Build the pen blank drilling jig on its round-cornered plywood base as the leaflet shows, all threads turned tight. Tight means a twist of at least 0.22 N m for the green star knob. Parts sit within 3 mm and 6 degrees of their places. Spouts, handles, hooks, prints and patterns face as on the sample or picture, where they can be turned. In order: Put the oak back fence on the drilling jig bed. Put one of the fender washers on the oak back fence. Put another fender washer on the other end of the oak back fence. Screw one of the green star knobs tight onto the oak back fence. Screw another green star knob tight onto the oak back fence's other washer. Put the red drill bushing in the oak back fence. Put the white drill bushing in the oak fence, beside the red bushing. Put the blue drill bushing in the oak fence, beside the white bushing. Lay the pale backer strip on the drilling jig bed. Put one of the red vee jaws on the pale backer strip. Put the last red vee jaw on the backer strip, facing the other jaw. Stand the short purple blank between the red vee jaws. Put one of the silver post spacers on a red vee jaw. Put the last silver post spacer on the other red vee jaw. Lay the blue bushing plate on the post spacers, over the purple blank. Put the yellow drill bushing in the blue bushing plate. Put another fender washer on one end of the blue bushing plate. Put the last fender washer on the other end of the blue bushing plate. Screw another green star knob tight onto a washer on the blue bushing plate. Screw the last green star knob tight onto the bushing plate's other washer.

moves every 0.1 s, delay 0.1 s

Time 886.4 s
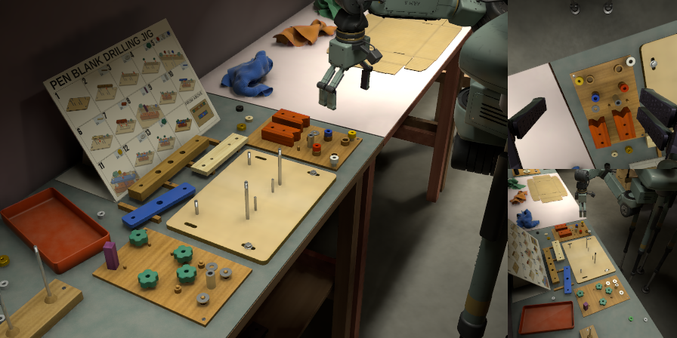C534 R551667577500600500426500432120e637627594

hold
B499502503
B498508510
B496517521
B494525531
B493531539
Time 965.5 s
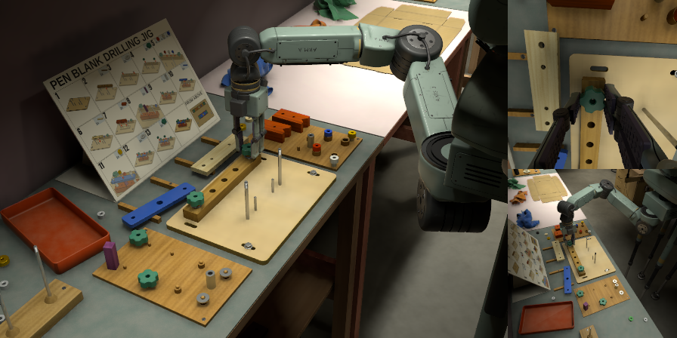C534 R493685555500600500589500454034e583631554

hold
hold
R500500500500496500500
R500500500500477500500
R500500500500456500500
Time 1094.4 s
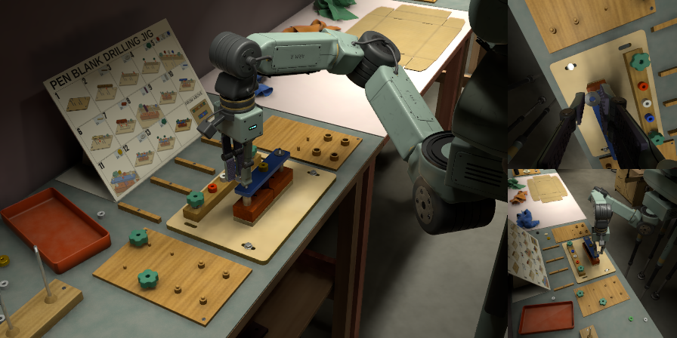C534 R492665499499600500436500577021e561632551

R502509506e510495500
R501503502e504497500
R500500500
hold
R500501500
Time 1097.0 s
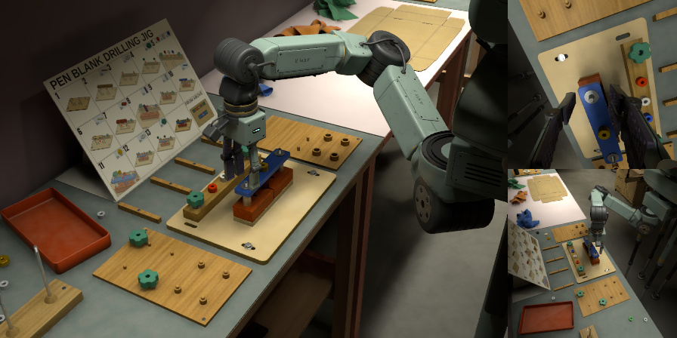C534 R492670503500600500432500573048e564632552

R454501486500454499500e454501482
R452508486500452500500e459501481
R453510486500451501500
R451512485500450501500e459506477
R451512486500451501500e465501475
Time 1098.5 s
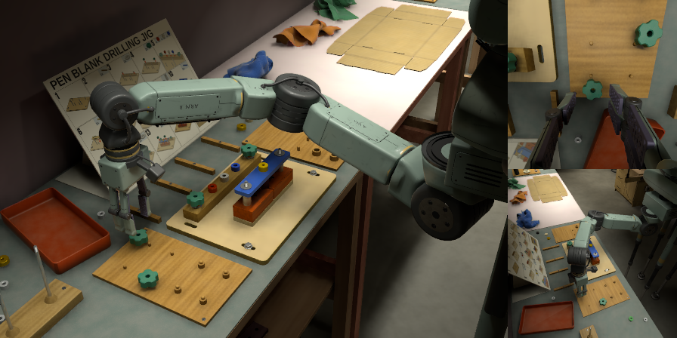C534 R439683487500600500451501413048e518643525

R500508500
R500515500
R500519500500499500500
R500520500
R500516500
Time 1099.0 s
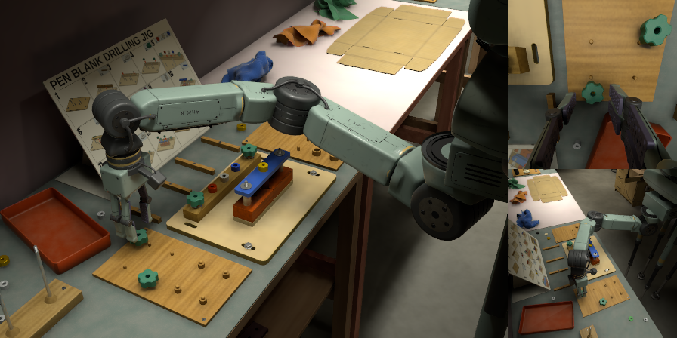C534 R439688487500600500451500413048e518645526

R500511500
R500505500
hold
hold
R500500500500500500460
R500500500500500500460
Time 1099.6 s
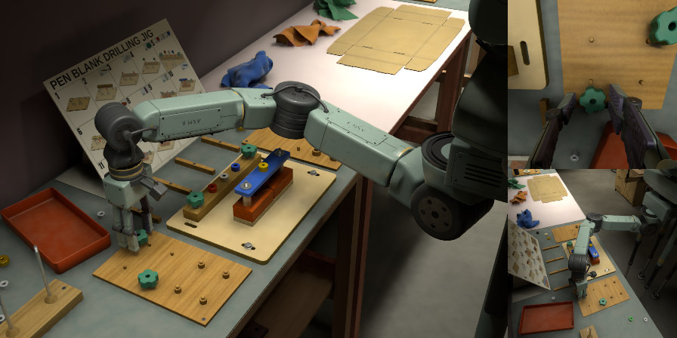C534 R439693487500600500451500413048e518648527

R500500500500500500460
R500500500500500500460
R500500500500500500463
hold
hold
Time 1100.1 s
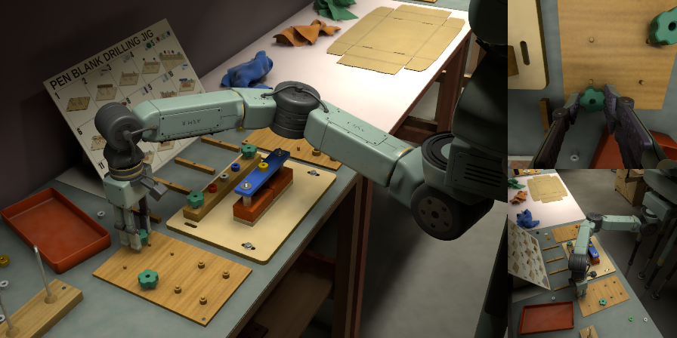C534 R439693487500600500451500413034e518648527

hold
R501494500
R502484500
R511475503500495500500
R525471508500487500500e520480515
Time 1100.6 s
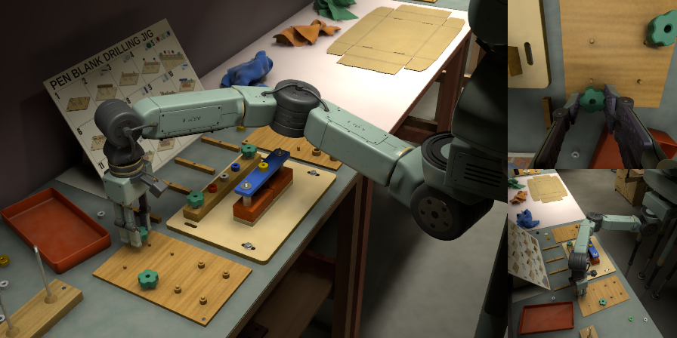C534 R439690487500600500451500413034e518646527

R538471513500482500500e532474523
R544474513499479500500
R548477514499476499500
R548479515500476498500
R549479515500476499500
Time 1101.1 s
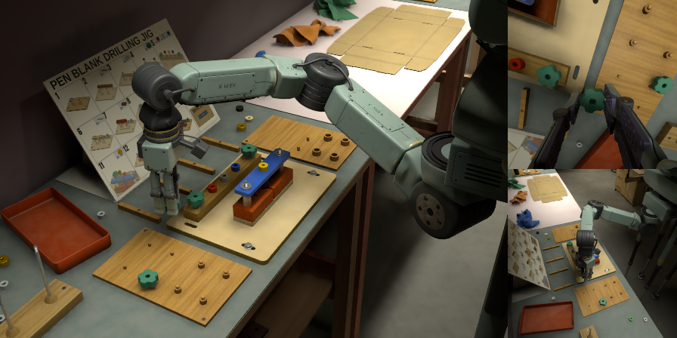C534 R459676493499600500483500402034e534637539

R550479515500476499500
R549480515500476499500e543487517
R549482515500476498500e545487515
R542489512500480499500
R529500509500486499500
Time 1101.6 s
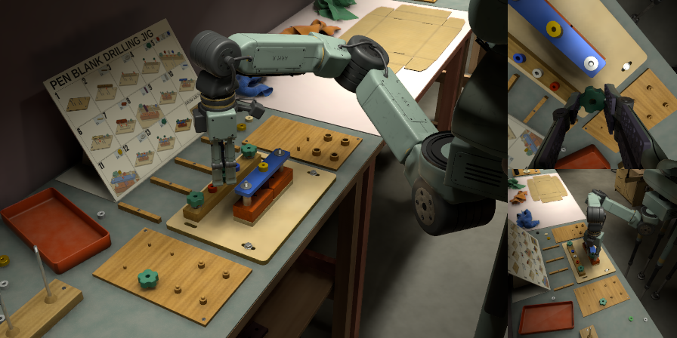C534 R485665501499600500526501404034e555633550

R515506505500492498500
R507504502500496499500
hold
hold
hold
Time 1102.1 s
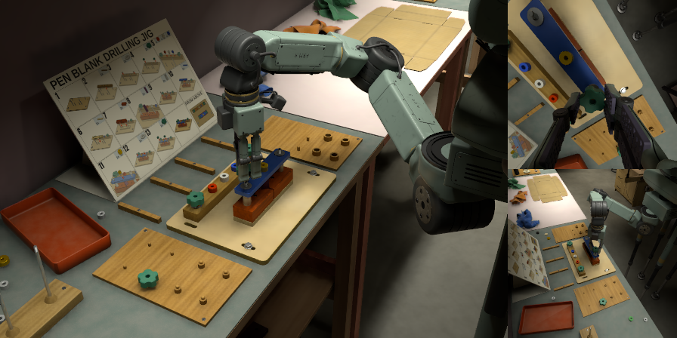C534 R493666504500600500540500408034e562636553

R499504500
R500508500
R500509500
R500507500
R500506500
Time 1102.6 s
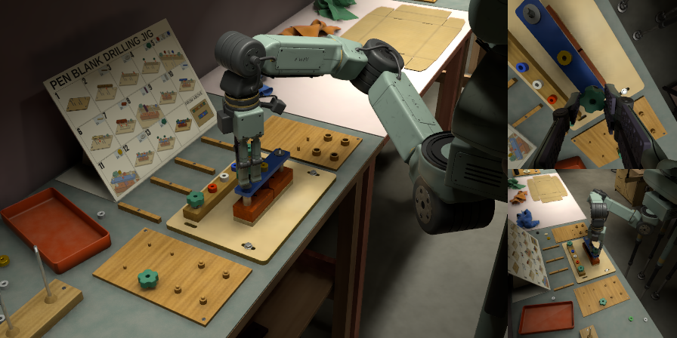C534 R493668504500600500540500408034e562638554

R500506500500504500500
R500504500499523500500
R500501500499544500500
R500501500500554500500e513474494
R500501500500556500500
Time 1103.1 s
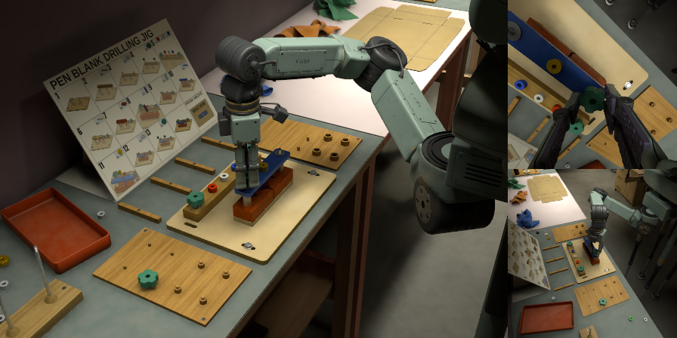C534 R493670504500600500508500400034e564635553

R500501501499556500500
R500501500500556500500e506489496
R500501500500557500500e501499499
R500501500500555500500e501498499
R500501500500557500500e500500500
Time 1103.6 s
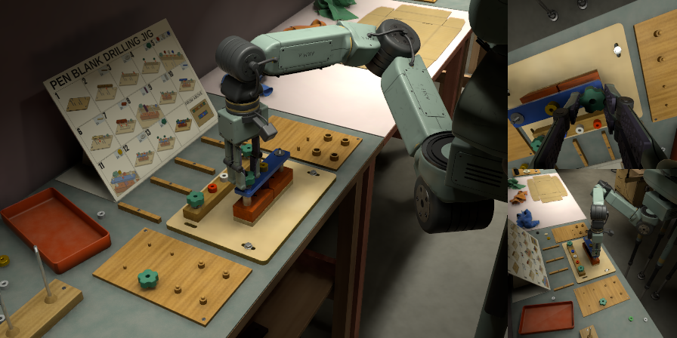C534 R493670504500600500418500443034e569626551

R500501500500556500500e499504502
R500501500500557500500e500500500
R500501500500556500500e499501500
R499501500500555500500e500499499
R499501500500556500500e500499500
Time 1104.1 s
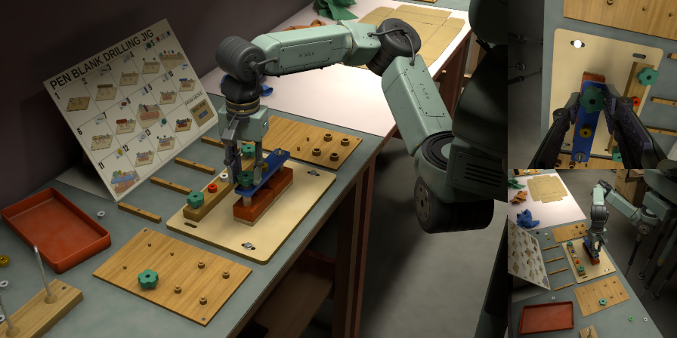C534 R493670503500600500410500543034e569626551

R499501500500557500500e498504502
R499501500500557500500e499501500
R499501500500555500500e500499499
R499501500500555500500e499500500
R499501500500556500500e499501500
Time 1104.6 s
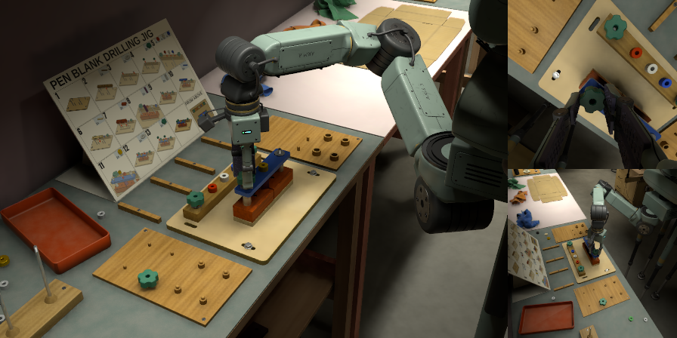C534 R493670503500600500493500600034e569626550

R499501500500557500500e499501500
R499501500500557500500e499502501
R499501500500555500500e500498499
R499501501500555500500e500500500
R499501501500553500500e502496498
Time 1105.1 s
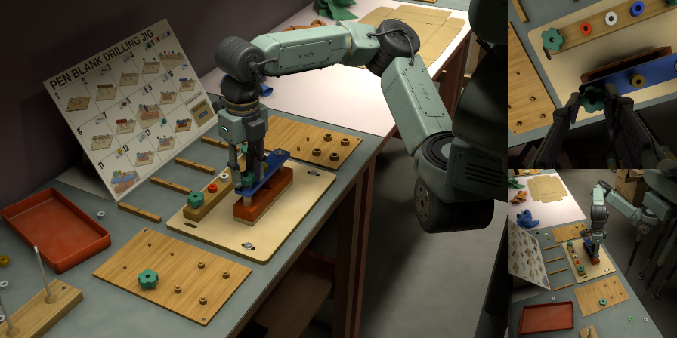C534 R493670503500600500582500557034e569625550

R499501500500533500500
hold
hold
R499501500500500500500
R499501500500500500511
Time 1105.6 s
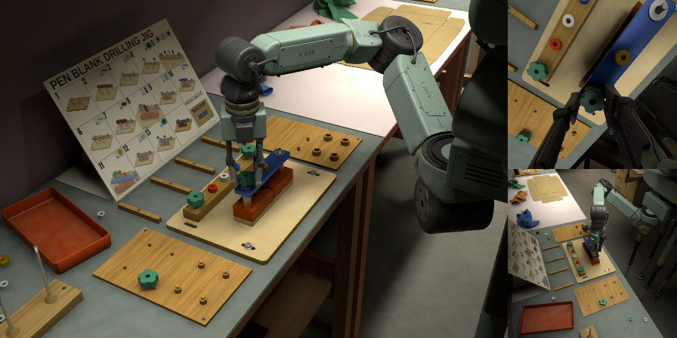C534 R493670503500600500600500510034e570624550

hold
hold
hold
R501500500500496500500
R501500500500477500500
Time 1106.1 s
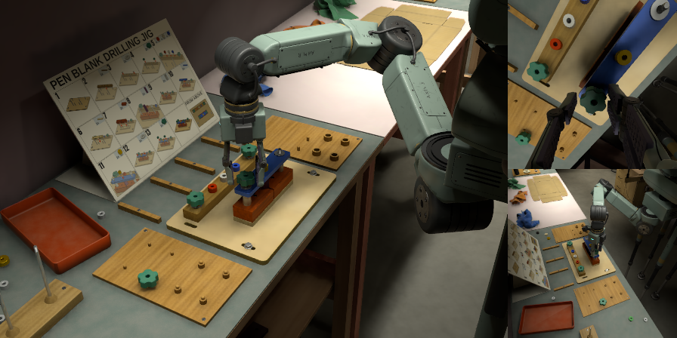C534 R493671503500600500599500510045e569624549

R500500500500456500500
R500499500500446500500
R500500500500445500500
R500500500500444500500e493512503
R500500500500444500500e498501500
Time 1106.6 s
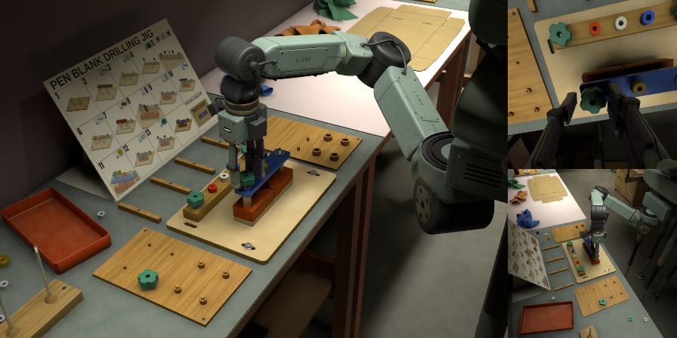C534 R493670503500600500558500582045e565633553

R500499500500444500500e499500500
R501499500500445500500e501497499
R500500500500443500500e500500500
R500500500500443500500e500500500
R500500500500444500500e501499500
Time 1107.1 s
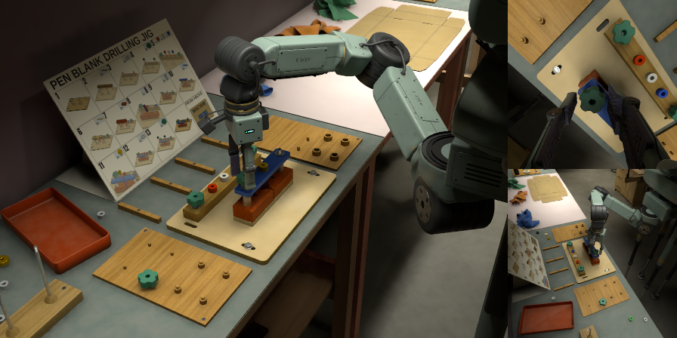C534 R493670503500600500457500590045e565634553

R501500500500445500500e499501500
R501500500500445500500e501499500
R500500500500444500500e500500500
R500500501500444500500e501500500
R500500500500444500500e501499500
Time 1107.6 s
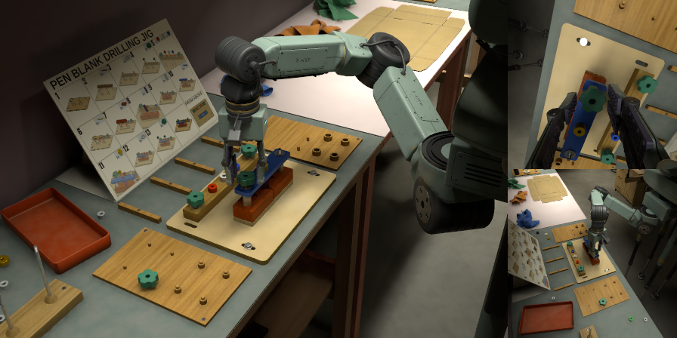C534 R493670503500600500400500508045e565634553

R500500500500445500500e500502501
R500500500500445500500e501499500
R499500501500444500500e499501500
R499500501500444500500e500500500
R500500500499443500500e501499500
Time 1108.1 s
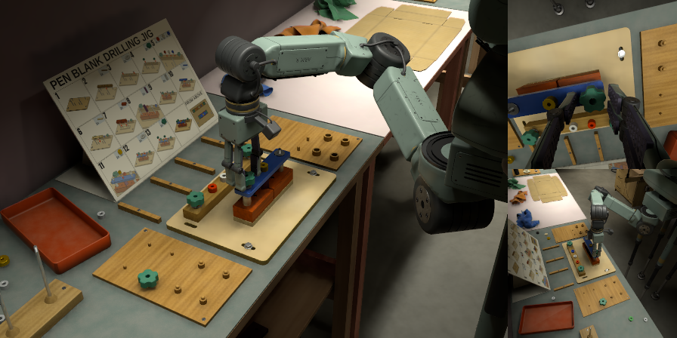C534 R493670504500600500442500419045e565634553

R500500500500443500500e499501500
R500500500500445500500
R499500500500448500500e492513502
R499500500500468500500
R500500500500489500500
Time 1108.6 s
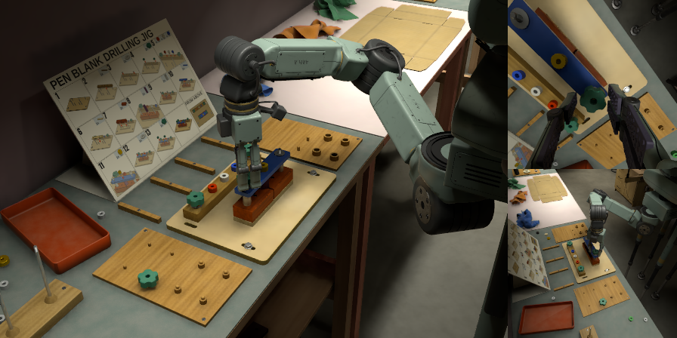C534 R493670504500600500536500407045e563638554

R500500500500498500500
R500500500
R500500500500500500460
R500500500500500500460
R500500500500501500460
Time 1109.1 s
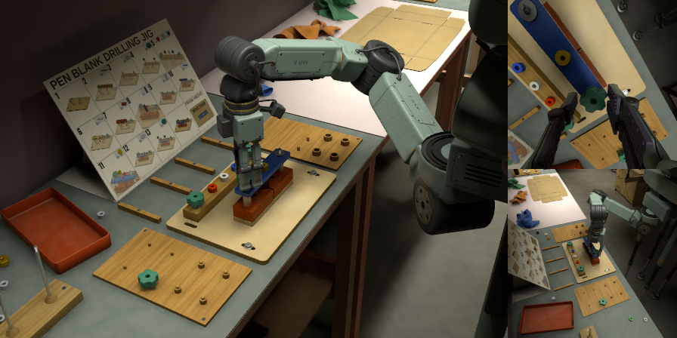C534 R493670504500600500541500409041e562638554

R500500500500501500463
hold
hold
R500500500500504500500
R500500500500523500500e508487498
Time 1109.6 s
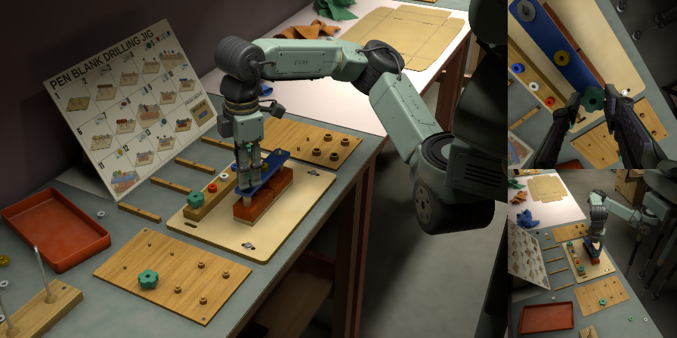C534 R493670504500600500539500408034e563638554

R500500501501544500500
R500500501501554500500
R500500500500555500500
R500500500500557500500e509481494
R500500500501557500500e506487495
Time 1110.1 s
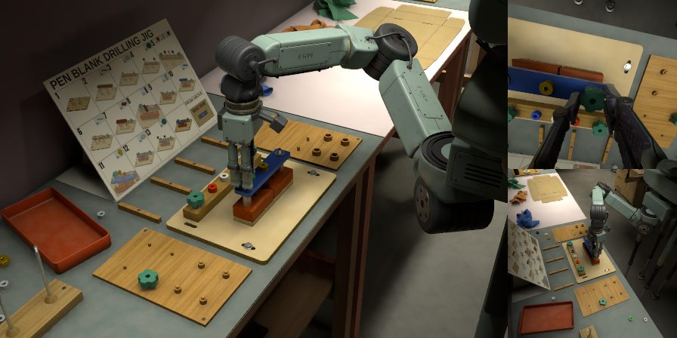C534 R493670504500600500457500410034e568628551

R500500500500556500500e501496498
R500500500500556500500e498503501
R500500500500556500500e499500500
R500500500500555499500e499500500
R500500500500556499500e500497498
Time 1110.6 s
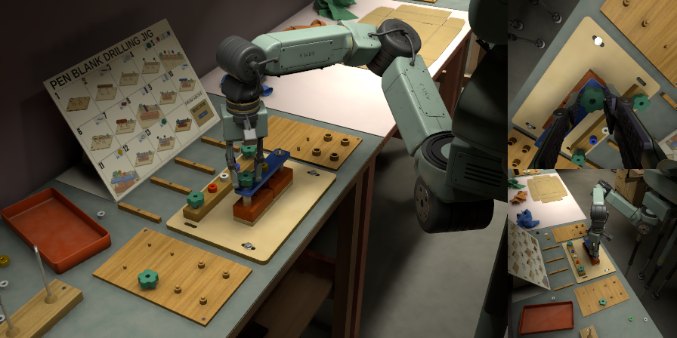C534 R493670504499600500400499492034e569626551

R500500499500556499500e499498499
R499500499500555499500e497503501
R499500500500556499500e498500500
R499500500500556500500e499499499
R499500500500555500500e497504501
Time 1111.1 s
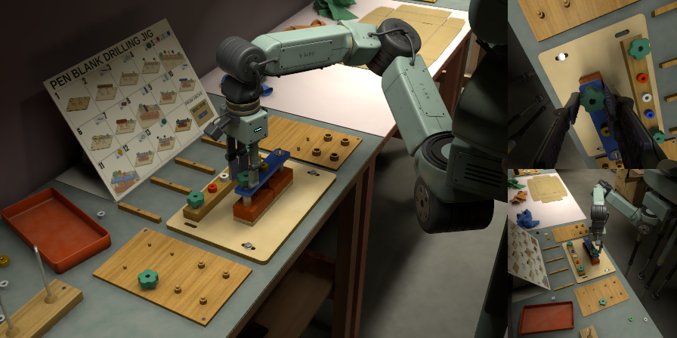C534 R493670503500600500444499583034e569625550

R499500500500556500500e498501500
R499500500500556500500e499498499
R499500500499556500500e499500500
R499500500499556500500e499501500
R499500500500555500500e499502501
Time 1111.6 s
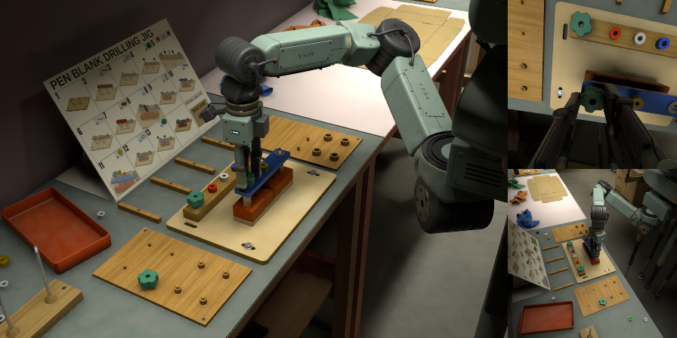C534 R493670503500600500543500590034e569626550

R499500501500556500500e499502501
R499500501500556500500e502497499
R499500501500553500500e500501500
R499500501500534500500e498505502
hold
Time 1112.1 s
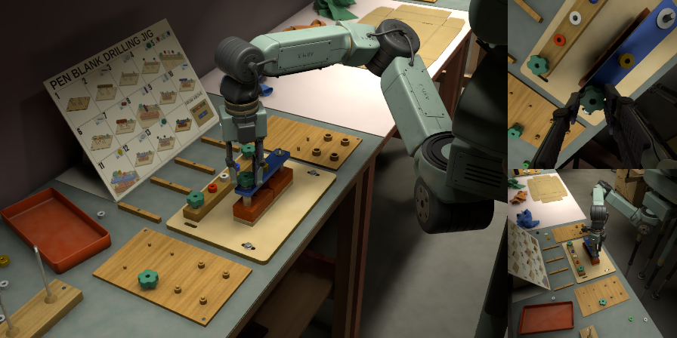C534 R493670503500600500599500514034e568626550

R499500501500502500500
hold
R499500501500500500511
hold
hold
hold
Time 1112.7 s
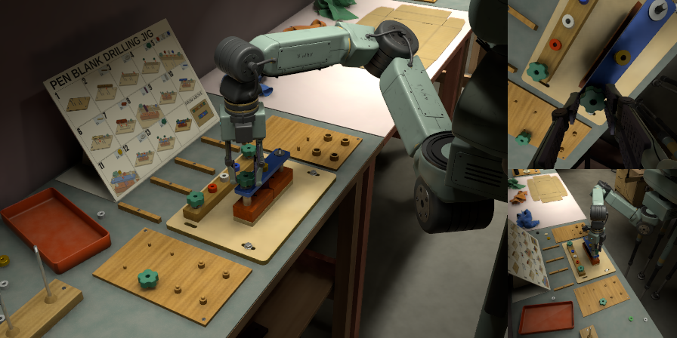C534 R493670504500600500600500509039e568627551

R501500499500496500500
R501500499500476500500
R500500500500455500500
R500501500500446500500
R500500500500445500500e496512504
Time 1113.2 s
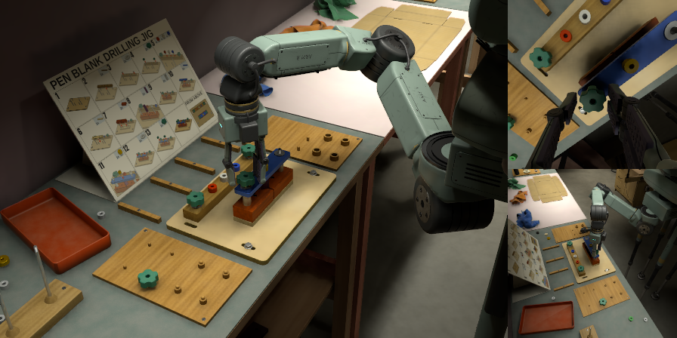C534 R493670503500600500591500542045e566631552

R500500499500444500500e500500500
R500500500500444500500e500500500
R500500500500445500500e501499500
R500500500500444500500e499501500
R501500500500445500500e500500500
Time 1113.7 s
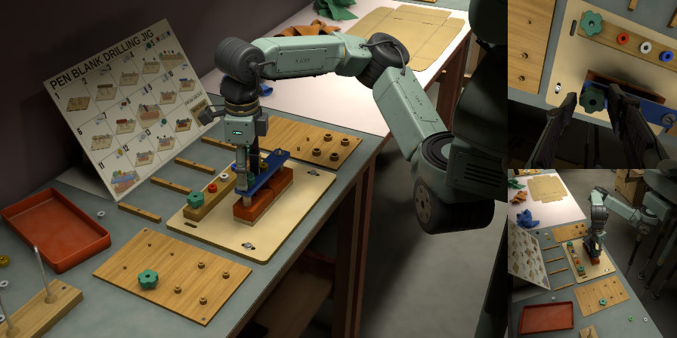C534 R493670503500600500509500600045e565634553

R501500500500444500500e502499500
R500500500500445500500e500501500
R500500500500445500500e501499500
R500500500500444500500e500500500
R500500500500443500500e500500500
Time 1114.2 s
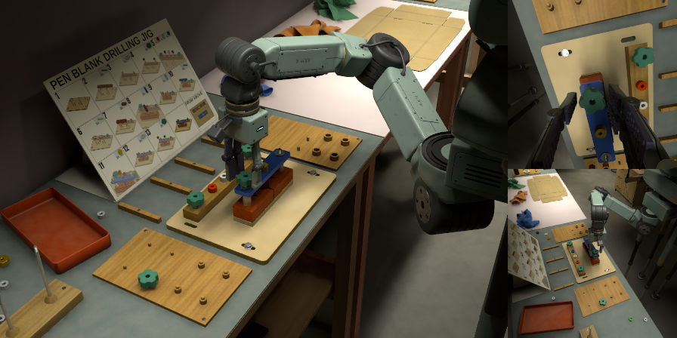C534 R493670503500600500419500558045e565634553

R500500500500443500500e501499500
R500500501500445500500e500502501
R500500501500444500500e501499500
R500500500500444500500e500500500
R500500500500444500500e500500500
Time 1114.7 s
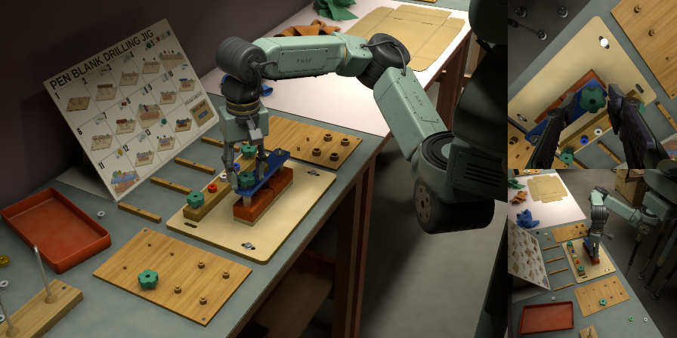C534 R493670504499600500409500458045e565634553

R500500500500444500500e500499499
R499500501500444500500e498502500
R499500500500444500500e498502500
R500500500500444500500e497504501
R500500500500447500500
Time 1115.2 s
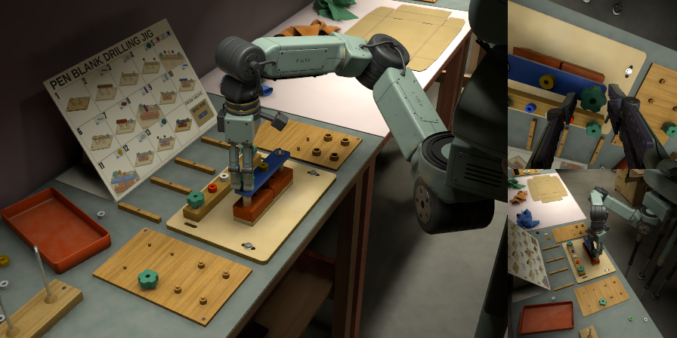C534 R493670504500600500491500400045e565635553

R500500500500467500500
R500501500500489500500
hold
hold
R500500500500500500460
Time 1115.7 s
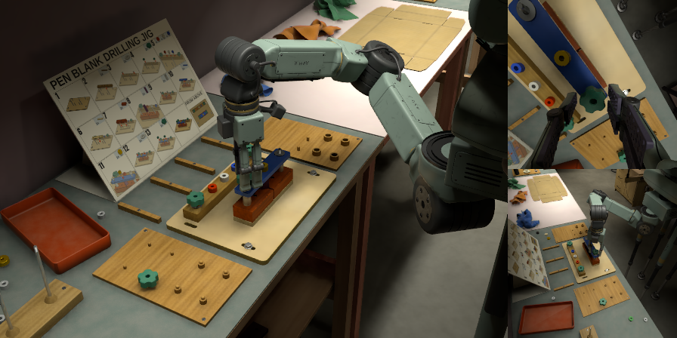C534 R493670504500600500540500408045e563639554

R500500500500500500460
R500500500500500500460
R500500500500500500461
hold
hold
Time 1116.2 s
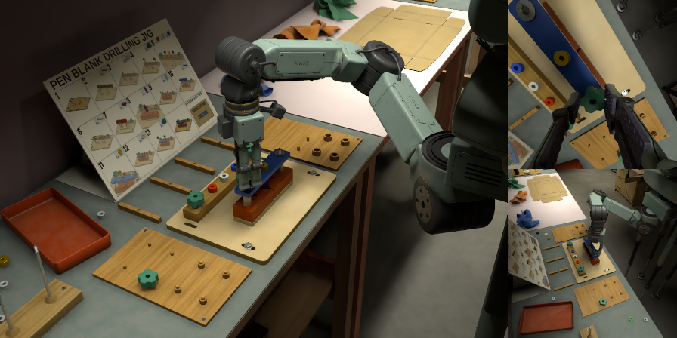C534 R493670504500600500540500409034e563639554

hold
hold
R500500500500504500500
R500500500500524500500e505486496
R500500500500545500500
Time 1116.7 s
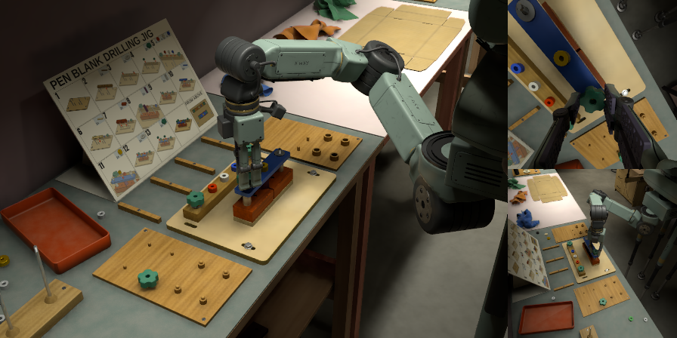C534 R493670504500600500538500408034e563638554

R500500500500555500500
R500500500500556499500
R500500500500555499500e508481493
R500500500500556500500e505487495
R500500500500555500500e500497499
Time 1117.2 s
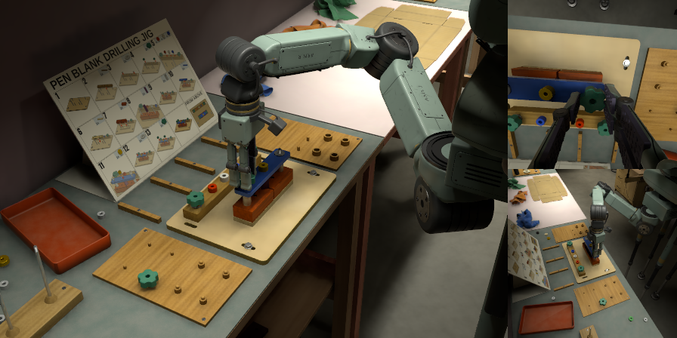C534 R493670504500600500447500415034e569627551

R500500500500556499500e500498499
R500500500500557499500e499499499
R500500500500557499500e497503501
R500500500500556499500e498500500
R500500500500557499500e499498499
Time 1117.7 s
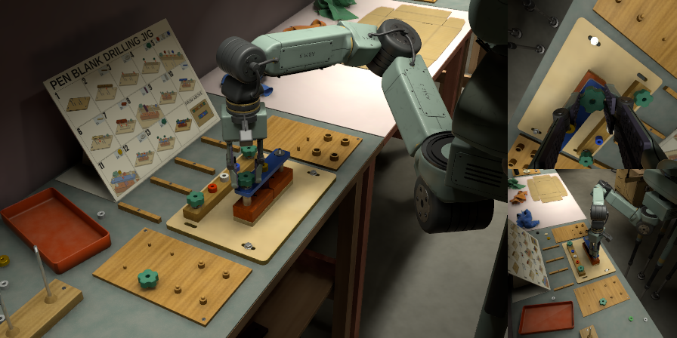C534 R493671504499600500400500502034e569626551

R499500500500557499500e498499499
R499500500500557499500e498500499
R499500500500557499500e498501500
R499500500500556499500e497502500
R499500500500555499500e499497499
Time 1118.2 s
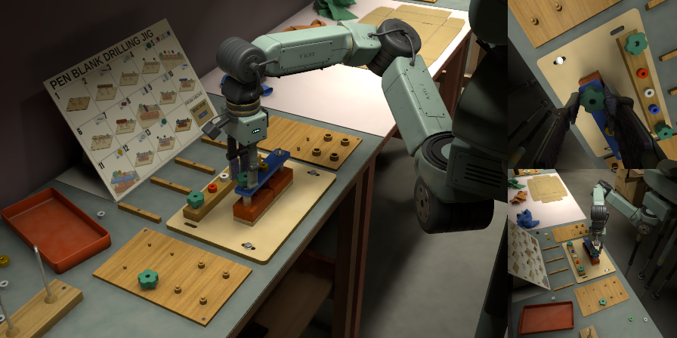C534 R493671503500600500453500588034e569626550

R499500500500557500500e499500500
R499500500500556500500e498503501
R499500500500556500500e500500500
R499500500500557500500e500500500
R499500501500556500500e501498499
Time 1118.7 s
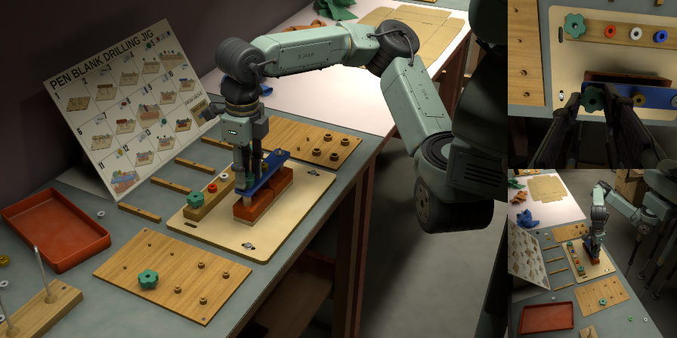C534 R493671503500600500552500585034e568626550

R499500501500555500500e501499500
R499500501500554500500e498506503
R499500500500534500500e497508503
hold
hold
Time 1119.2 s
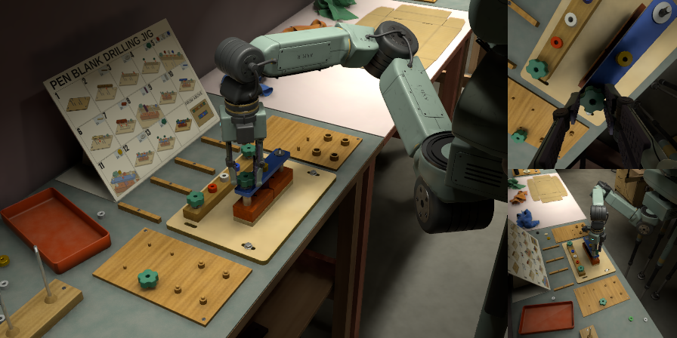C534 R493671503500600500599500511034e568627551

hold
R499500500500500500511
hold
R500500500
hold
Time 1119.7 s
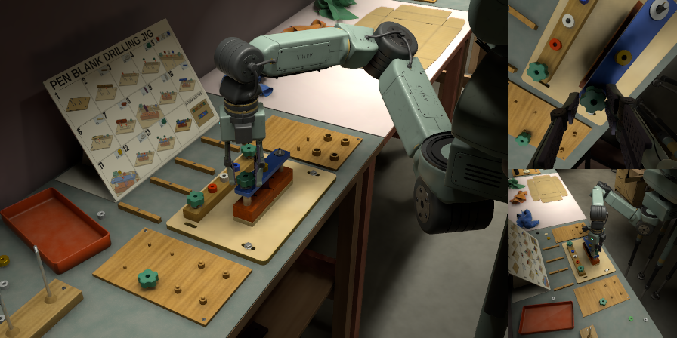C534 R493671503500600500600500509042e568627551

R501500500500487500500
R500500500500465500500
R500500500500449500500
R500500500500445500500e492514504
R501500500500444500500e496508502
